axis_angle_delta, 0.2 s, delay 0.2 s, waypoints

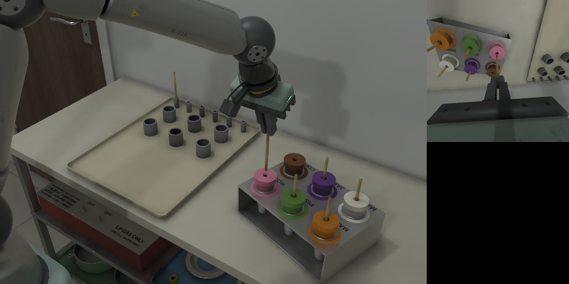R 520 -270 239, 34 0 -94, -1 100 -1, 5. Base. Camera -154 -628 735, 66 49 -57, 58 -81 -2

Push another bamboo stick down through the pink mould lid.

position: 0.0 0.0 -3.0; rotation: 0.98 0.14 -0.13 0.2; gripper: 0.0
base: 0.0 0.1 0.0
